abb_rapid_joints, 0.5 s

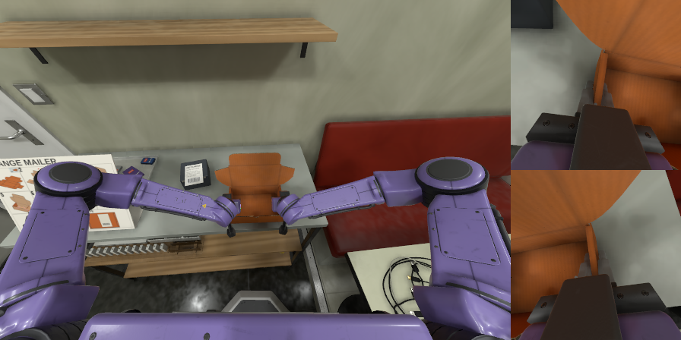R joints 99 32 51 118 -126 -72 128, 498 -104 30, 62 3 -79, 5 -100 0, 13. L joints 95 33 54 118 -122 -77 132, 488 106 22, 60 2 -80, 4 -100 0, 13. Torso joints 809. Base. Camera 126 0 662, 65 0 -76, 0 -100 0
T_ROB_R: MoveAbsJ [98.5,32.5,50.9,118.4,-125.7,-71.6,127.9], vmax, fine, tool0;
T_ROB_R: g_MoveTo 12.8;
T_ROB_L: MoveAbsJ [94.6,32.8,54.0,118.2,-122.5,-77.4,132.1], vmax, fine, tool0;
T_ROB_L: g_MoveTo 13.1;
Set_torso [809.3];
Set_base [0.0,0.0,0.0];

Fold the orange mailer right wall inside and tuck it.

T_ROB_R: MoveAbsJ [96.9,31.7,50.4,116.6,-127.4,-70.6,128.3], vmax, fine, tool0;
T_ROB_R: g_MoveTo 11.8;
T_ROB_L: MoveAbsJ [93.6,32.4,53.4,117.5,-125.0,-77.9,133.5], vmax, fine, tool0;
T_ROB_L: g_MoveTo 4.0;
